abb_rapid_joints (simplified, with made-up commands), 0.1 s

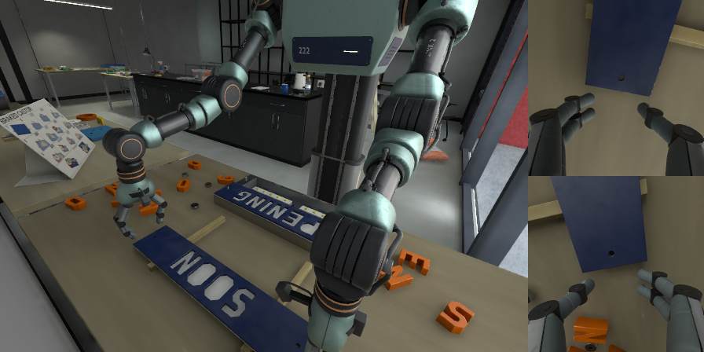R joints 38 3 42 2 -80 6, 601 -265 45, 0 0 -100, 99 -14 0, 59, tips 0 -39 146, 12 38 147, -12 37 146. L joints 38 2 42 2 -80 7, 601 260 45, 0 0 -100, -99 -15 0, 59, tips 0 39 146, 12 -37 146, -12 -37 147. Torso joints 906. Base. Camera 828 301 479, -72 -52 -46, -60 80 3
T_ROB_R: MoveAbsJ [38.3,2.6,42.1,1.8,-80.4,6.2], v10, fine, tool0;
T_ROB_R: g_MoveTo 58.8;
T_ROB_R: Set_thumb [0.0,-38.6,145.5];
T_ROB_R: Set_index [11.5,37.7,146.6];
T_ROB_R: Set_middle [-11.5,36.9,146.3];
T_ROB_L: MoveAbsJ [38.3,2.3,42.0,2.0,-80.4,6.7], v10, fine, tool0;
T_ROB_L: g_MoveTo 59.0;
T_ROB_L: Set_thumb [0.0,38.9,145.7];
T_ROB_L: Set_index [11.5,-37.4,146.4];
T_ROB_L: Set_middle [-11.5,-37.0,146.8];
Set_torso [906.4];
Set_base [0.0,0.0,0.0];

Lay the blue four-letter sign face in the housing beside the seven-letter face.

T_ROB_R: MoveAbsJ [39.8,2.5,36.9,1.7,-76.4,6.1], v300, fine, tool0;
T_ROB_R: Set_thumb [0.0,-39.0,145.8];
T_ROB_R: Set_index [11.5,38.0,146.7];
T_ROB_R: Set_middle [-11.5,37.2,146.3];
T_ROB_L: MoveAbsJ [39.8,2.2,36.8,1.9,-76.4,6.6], v300, fine, tool0;
T_ROB_L: g_MoveTo 59.4;
T_ROB_L: Set_thumb [0.0,38.7,145.6];
T_ROB_L: Set_index [11.5,-37.7,146.4];
T_ROB_L: Set_middle [-11.5,-37.3,146.8];
Set_base [0.0,-0.1,0.0];
